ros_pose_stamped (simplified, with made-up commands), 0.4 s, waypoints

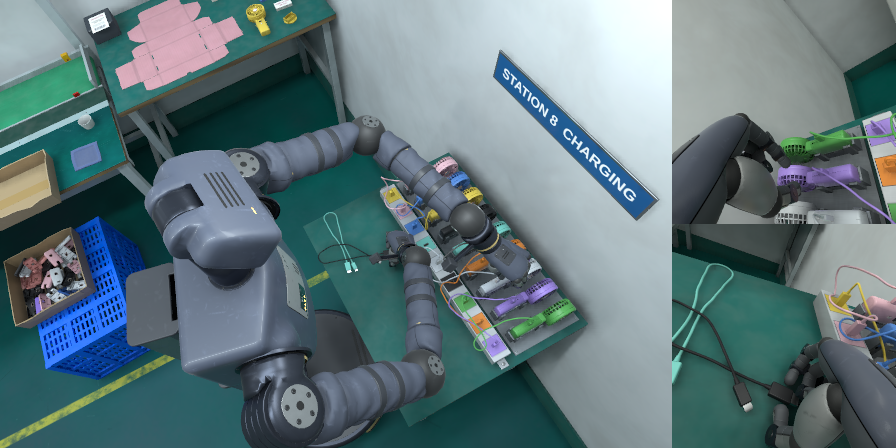R 358 192 -4, -23 4 -97, 17 99 0, 13, tips 17 27 106, 18 66 108, 6 44 74, -10 40 66, -22 40 59. L 589 -37 189, 20 -5 -98, -55 82 -15, 8, tips 15 -30 125, 15 -63 126, 7 -43 75, -10 -40 66, -22 -39 60. Base. Camera 234 -307 1224, -1 47 -88, 96 -25 -14
right_pose: {position: {x: 0.3582, y: 0.1923, z: -0.0044}, orientation: {x: -0.086, y: -0.989, z: -0.009, w: 0.117}}
right_gripper: {position: 0.0128}
right_thumb: {thumb_x: 0.0172, thumb_y: 0.0271, thumb_z: 0.1059}
right_index: {index_x: 0.0176, index_y: 0.0661, index_z: 0.1075}
right_middle: {middle_x: 0.0064, middle_y: 0.0438, middle_z: 0.0737}
right_ring: {ring_x: -0.0097, ring_y: 0.0400, ring_z: 0.0658}
right_little: {little_x: -0.0217, little_y: 0.0396, little_z: 0.0592}
left_pose: {position: {x: 0.5893, y: -0.0371, z: 0.1886}, orientation: {x: -0.293, y: 0.950, z: -0.052, w: 0.090}}
left_gripper: {position: 0.0080}
left_thumb: {thumb_x: 0.0152, thumb_y: -0.0304, thumb_z: 0.1246}
left_index: {index_x: 0.0152, index_y: -0.0632, index_z: 0.1257}
left_middle: {middle_x: 0.0065, middle_y: -0.0435, middle_z: 0.0747}
left_ring: {ring_x: -0.0101, ring_y: -0.0404, ring_z: 0.0661}
left_little: {little_x: -0.0216, little_y: -0.0388, little_z: 0.0595}
base: {forward: 0.0000, left: 0.0000, turn_left: 0.000}

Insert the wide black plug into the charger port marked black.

right_pose: {position: {x: 0.3584, y: 0.1922, z: -0.0069}, orientation: {x: -0.086, y: -0.989, z: -0.009, w: 0.117}}
right_gripper: {position: 0.0073}
right_thumb: {thumb_x: 0.0176, thumb_y: 0.0317, thumb_z: 0.1067}
right_index: {index_x: 0.0177, index_y: 0.0624, index_z: 0.1083}
right_middle: {middle_x: 0.0064, middle_y: 0.0438, middle_z: 0.0733}
right_ring: {ring_x: -0.0097, ring_y: 0.0399, ring_z: 0.0657}
right_little: {little_x: -0.0216, little_y: 0.0396, little_z: 0.0593}
left_pose: {position: {x: 0.5893, y: -0.0371, z: 0.1885}, orientation: {x: -0.293, y: 0.950, z: -0.052, w: 0.090}}
left_gripper: {position: 0.0084}
left_thumb: {thumb_x: 0.0146, thumb_y: -0.0297, thumb_z: 0.1246}
left_index: {index_x: 0.0156, index_y: -0.0637, index_z: 0.1253}
left_middle: {middle_x: 0.0064, middle_y: -0.0440, middle_z: 0.0754}
left_ring: {ring_x: -0.0101, ring_y: -0.0400, ring_z: 0.0665}
left_little: {little_x: -0.0214, little_y: -0.0387, little_z: 0.0595}
